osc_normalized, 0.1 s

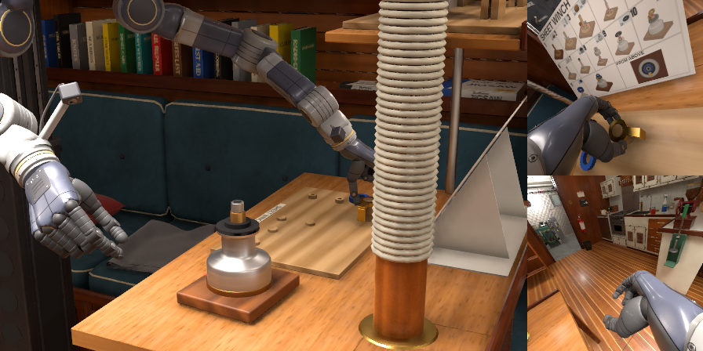R 519 -468 1084, 61 36 -71, 50 -87 -1, 20, tips 15 23 124, 15 71 125, 6 43 74, -10 41 66, -21 39 59. L 606 297 918, 0 0 -100, -87 -49 0, 35, tips 15 -21 124, 24 -72 125, 6 -71 125, -10 -40 59, -21 -40 53. Base. Camera 1083 -1165 1440, -43 85 -29, 89 45 -1

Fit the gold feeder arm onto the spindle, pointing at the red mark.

[0.000, 0.000, 0.000, 0.000, 0.000, 0.000, 0.59, 0.000, 0.000, 0.000, 0.000, 0.000, 0.000, 0.000, 0.000, 0.000, 0.000, 0.000, 0.000, 0.000, 0.000, 0.000, -0.004, -0.009, 0.041, 0.000, 0.000, 0.000, 0.57, 0.000, 0.000, 0.000, 0.000, 0.000, 0.000, 0.000, 0.006, -0.003, 0.000, 0.000, 0.000, -0.001, -0.006, -0.005, 0.000, 0.000, 0.000]
